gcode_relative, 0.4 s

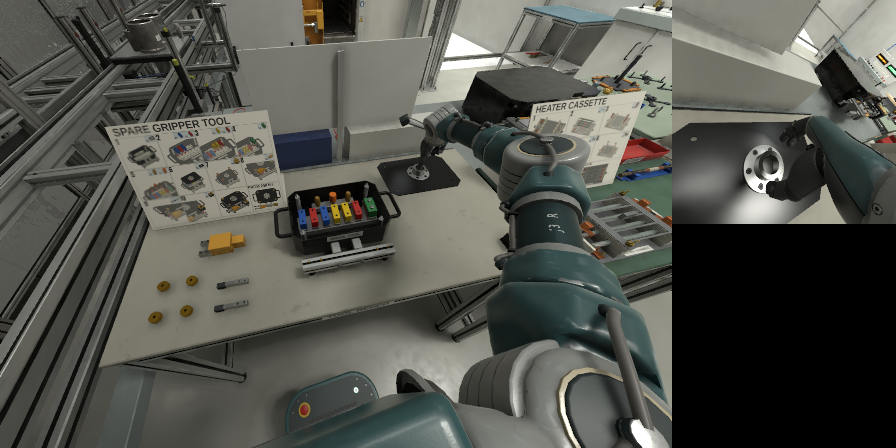R 694 -532 916, 1 0 -100, 72 -70 0, 63, tips 15 8 125, 23 86 126, 6 86 125, -10 40 66, -21 39 59. Base. Head -17 52. Camera 126 -27 1423, 59 -18 -79, -29 -96 0

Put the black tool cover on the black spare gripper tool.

G91 G1 X-0.4 Y0.9 Z-1.2
